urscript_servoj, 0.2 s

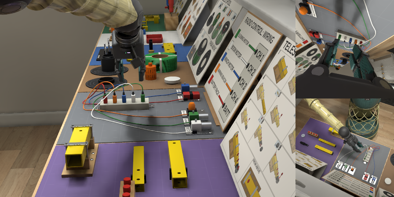R joints 123 43 53 105 127 37 -27, 791 -87 139, 25 57 -78, -92 39 -1, 42. Torso joints 465. Camera 324 -1335 493, 36 88 -31, 92 -39 -4
servoj([2.1482, 0.7541, 0.9332, 1.8325, 2.2166, 0.6371, -0.4633])
rq_move(159)
set_torso([0.465])

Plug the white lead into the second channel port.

servoj([2.1860, 0.7673, 0.9505, 1.8256, 2.2480, 0.6925, -0.4677])
rq_move(96)
set_torso([0.463])
